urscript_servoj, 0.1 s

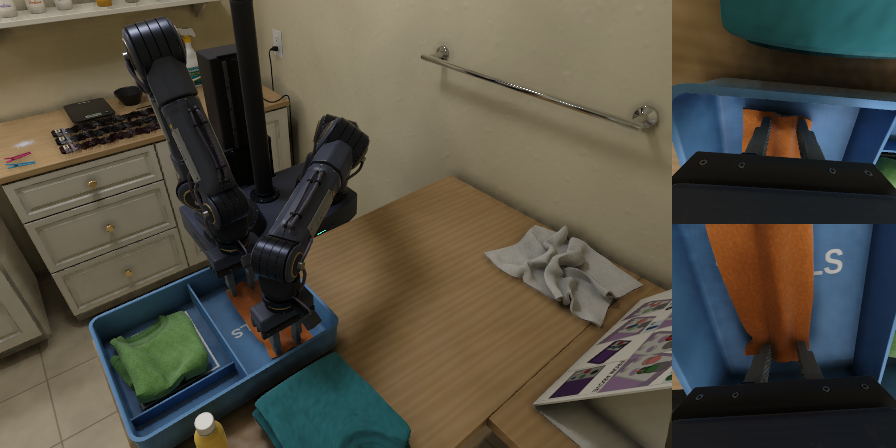R joints -52 15 -59 138 -13 33 5, 283 -236 26, 0 0 -100, -1 -100 0, 34. L joints -40 79 20 42 -34 78 58, 476 -236 25, 0 0 -100, 0 -100 0, 34. Torso joints 450. Base. Camera 966 -480 733, -64 48 -61, 60 80 0
servoj([-0.9090, 0.2546, -1.0382, 2.4080, -0.2338, 0.5757, 0.0912]) # right
rq_move(177) # right
servoj([-0.6904, 1.3795, 0.3424, 0.7377, -0.5891, 1.3638, 1.0195]) # left
rq_move(177) # left
set_torso([0.450])
set_base([0.000, 0.000, 0.0000])

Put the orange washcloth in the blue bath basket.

servoj([-0.8890, 0.2612, -1.0302, 2.4070, -0.2256, 0.5679, 0.0746]) # right
rq_move(156) # right
servoj([-0.6909, 1.3760, 0.3413, 0.7490, -0.5908, 1.3505, 1.0250]) # left
rq_move(156) # left
set_base([0.000, 0.000, -0.0003])
